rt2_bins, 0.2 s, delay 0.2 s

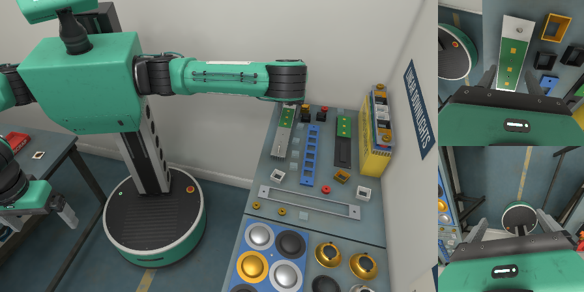R 577 39 1115, 0 0 -100, 0 -100 0, 110. L -46 711 843, 1 0 -100, 34 94 1, 65. Base. Camera 880 430 1633, -69 -2 -72, 3 100 -6

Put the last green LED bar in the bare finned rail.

0 128 128 128 128 128 128 0 138 162 130 128 128 128 104 128 128 128
